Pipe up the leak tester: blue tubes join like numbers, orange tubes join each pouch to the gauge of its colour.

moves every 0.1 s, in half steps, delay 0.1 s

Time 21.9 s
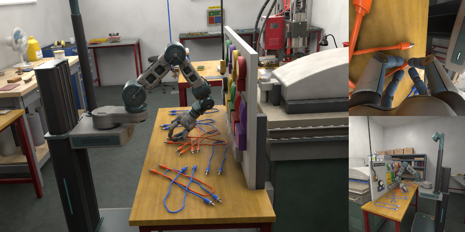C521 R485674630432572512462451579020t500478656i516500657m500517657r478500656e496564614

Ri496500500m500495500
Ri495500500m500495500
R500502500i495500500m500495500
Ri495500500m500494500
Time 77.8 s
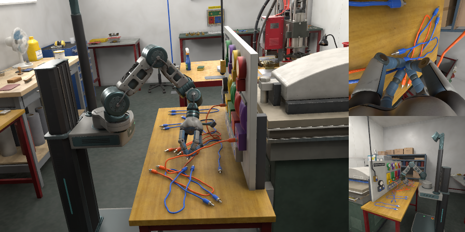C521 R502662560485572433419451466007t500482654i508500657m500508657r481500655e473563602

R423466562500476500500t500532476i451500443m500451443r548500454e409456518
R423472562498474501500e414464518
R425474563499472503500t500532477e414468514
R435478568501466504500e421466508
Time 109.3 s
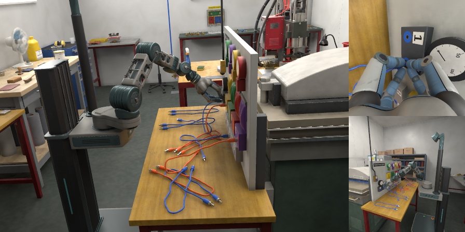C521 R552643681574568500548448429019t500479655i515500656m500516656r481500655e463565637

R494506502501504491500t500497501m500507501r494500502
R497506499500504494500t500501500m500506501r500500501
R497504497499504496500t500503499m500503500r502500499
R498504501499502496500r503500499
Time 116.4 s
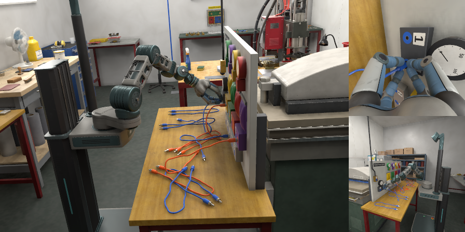C521 R553644681579561497540444427015t500479655i513500656m500512657r476500657e463568641

R482492502t500490502i518500501m500519501r493500500
R461484504501500502500i517500501m500520501
R441468506499498503500t500499501i508500500m500510500r500500501
R430456505494492506500t500496501i508500500m500508500r496500501
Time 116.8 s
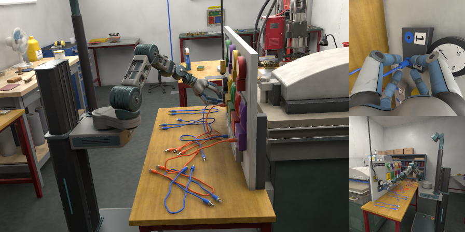C521 R549643682579562497541445427040t500470657i528500657m500528657r470500657e460566640

R434462504484478515500m500504500
R445478507475464527500m500503500
R458492507472456532500i502500500
R467500508472452532500
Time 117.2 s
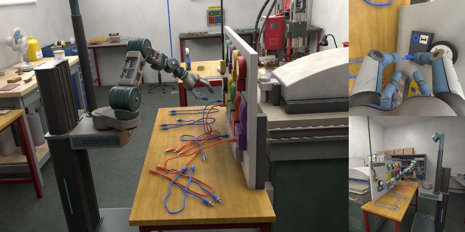C521 R535636683572569502556443440050t500466658i535500657m500535657r466500658e453558634

R473504506476450531500i499500500m500499500
R477506507480448529500
R478508505484446528500
R479508507487444525500
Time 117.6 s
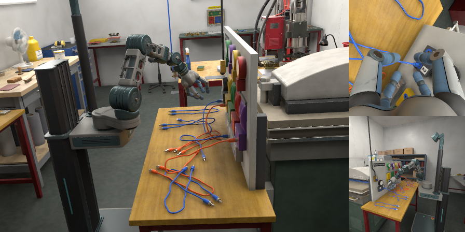C521 R528637685553584510583450476050t500466658i535500657m500535657r466500658e455553627

R477508507489442524500
R477510507493442523500
R479510507496442520500
R478510505500440519500
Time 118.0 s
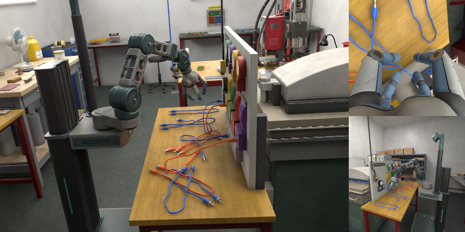C521 R522639687532593520592465517050t500466658i535500657m500535657r466500658e459552622

R478510505503438518500
R479510507505440517500e536520489
R479510507509440516500e541530489
R479512507513440515500e546526494
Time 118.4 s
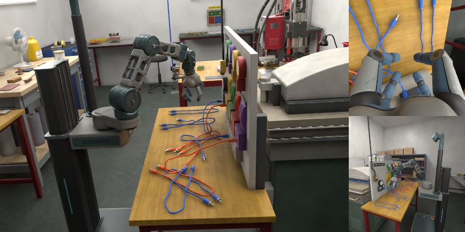C521 R517641688509595530580475555050t500466658i534500657m500535657r466500658e465554620

R479516507519440513500e551526497
R478522509521442512500e555534502
R479530507524444509500
R481540506525448507500
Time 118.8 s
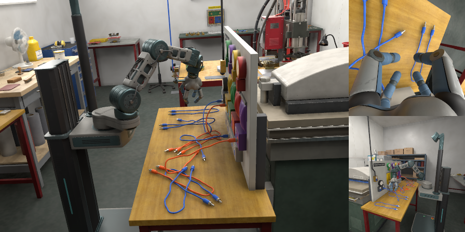C521 R511645690483590540548472583050t500466658i534500657m500535657r466500658e478563619

R483552505521460506500
R487558504516472505500
R492550502511484503500
R498536501
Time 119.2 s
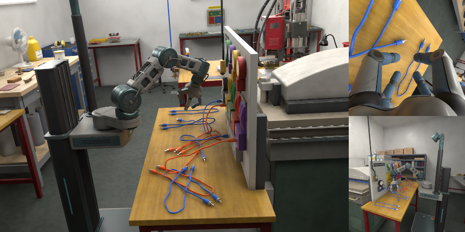C521 R507654691469584545527462589050t500466658i534500657m500535657r466500658e484570621

R499518498500498500500
R498506501
R500500500500500500500
R500500500
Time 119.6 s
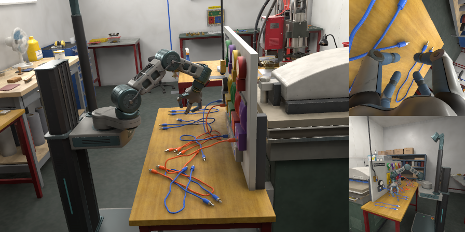C521 R507659691467583546524461589050t500466658i534500657m500535657r466500658e486573621

R497500499t500505500i496500500m500495500r506500500
R485502500503498503500
R471504501508498506500t500505500i496500500r506500500
R456510501513496508500t500503500i496500500m500496500
